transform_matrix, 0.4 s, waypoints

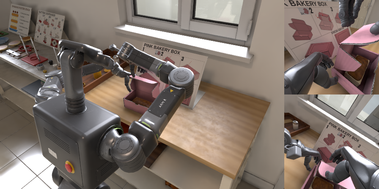R 531 125 208, 6 18 -98, 100 4 7, 38, tips 15 21 124, 21 73 126, 4 74 125, -12 74 121, -27 76 110. L 559 177 54, -25 -49 -84, -89 46 0, 38, tips 15 -20 124, 21 -73 125, 4 -73 125, -13 -74 122, -28 -76 109. Base. Camera -248 -557 826, 61 52 -60, 61 -79 -6
right matrix: -0.047 0.997 0.061 0.531 0.984 0.036 0.175 0.125 0.173 0.068 -0.983 0.208; gripper: 0.038; thumb: 0.015 0.021 0.124; index: 0.021 0.073 0.126; middle: 0.004 0.074 0.125; ring: -0.012 0.074 0.121; little: -0.027 0.076 0.110
left matrix: -0.382 -0.890 -0.248 0.559 -0.746 0.456 -0.486 0.177 0.546 0.000 -0.838 0.054; gripper: 0.038; thumb: 0.015 -0.020 0.124; index: 0.021 -0.073 0.125; middle: 0.004 -0.073 0.125; ring: -0.013 -0.074 0.122; little: -0.028 -0.076 0.109
base: 0.000 0.000 0.000

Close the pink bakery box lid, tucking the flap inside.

right matrix: -0.046 0.972 0.230 0.500 0.991 0.015 0.136 0.123 0.129 0.234 -0.964 0.183; gripper: 0.039; thumb: 0.015 0.020 0.125; little: -0.027 0.076 0.109
left matrix: -0.382 -0.890 -0.249 0.549 -0.746 0.456 -0.486 0.176 0.545 0.000 -0.838 0.053; thumb: 0.015 -0.020 0.125; index: 0.021 -0.074 0.125; middle: 0.004 -0.074 0.125; ring: -0.013 -0.073 0.122
